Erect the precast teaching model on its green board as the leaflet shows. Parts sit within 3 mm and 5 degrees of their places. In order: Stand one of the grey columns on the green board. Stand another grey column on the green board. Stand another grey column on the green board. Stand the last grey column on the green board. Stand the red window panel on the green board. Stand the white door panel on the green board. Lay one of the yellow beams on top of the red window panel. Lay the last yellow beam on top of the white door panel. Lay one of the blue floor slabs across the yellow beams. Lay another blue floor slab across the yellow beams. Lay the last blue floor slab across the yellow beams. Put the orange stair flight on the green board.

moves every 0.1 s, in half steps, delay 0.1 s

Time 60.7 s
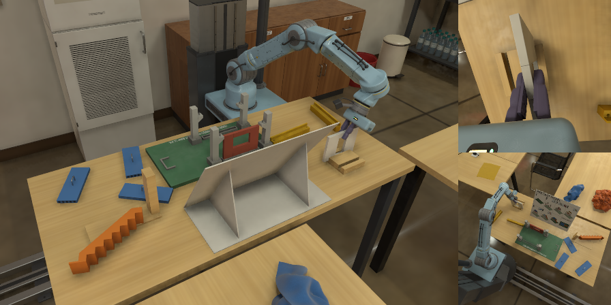C537 R604678514457587475448499586010e573613587

R500498500
R500490500
R500480500
R500470500
R500466500
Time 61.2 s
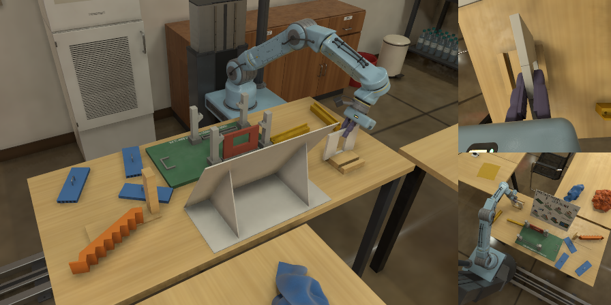C537 R604675514457587475448499586009e572613587

R501476502
hold
hold
hold
R499470498
R496440501
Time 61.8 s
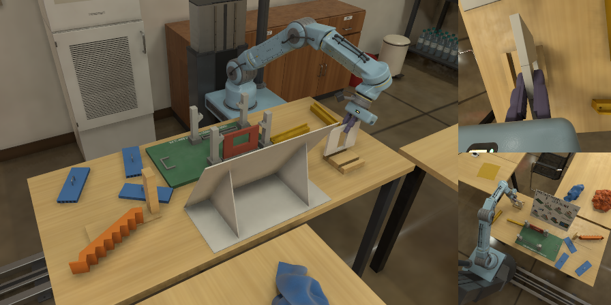C537 R604671515457587475448499586009e572611588

R484414505
R471406510
R449406514
R433418518
R416434522e434440534
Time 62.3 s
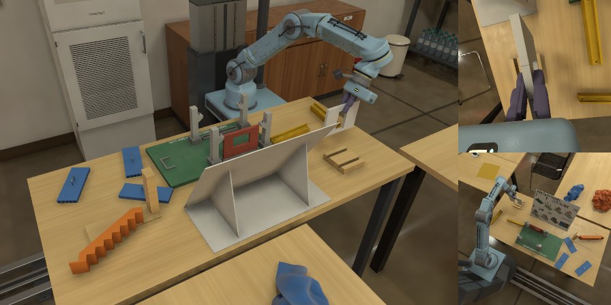C537 R596648517457587475448499585009e565601595

R406446524
R398460527
R399472528
R396480530
R396484530
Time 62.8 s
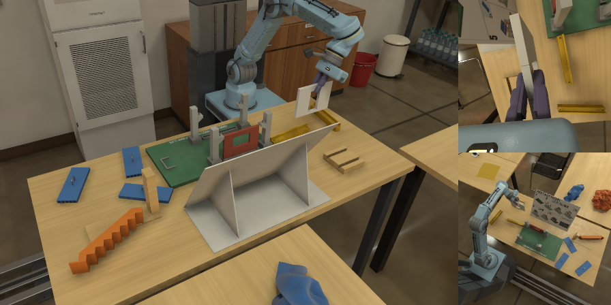C537 R570636523457587475448499585009e545586607

R393488530
R393490530
R394492529
R396490528
R396490528
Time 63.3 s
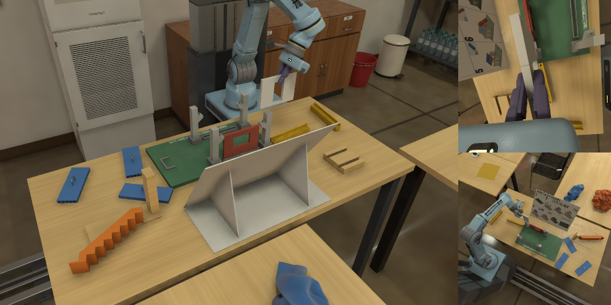C537 R541634531457587475448499585009e531578621

R394490529
R394492529
R394496529
R397504529
R403512528
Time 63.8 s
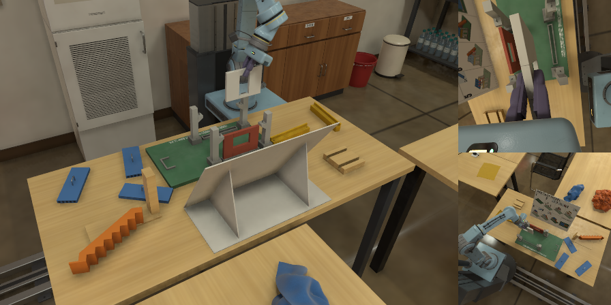C537 R515632537457587475448499586009e524576631

R425526521
R454540514
R477562505
R492584503
R500602500
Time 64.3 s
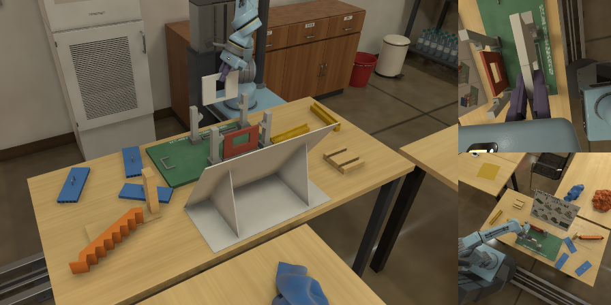C537 R497644542457586475448499586009e521575633

R502604499
R502592499
R501574502
R501550502
R500530500
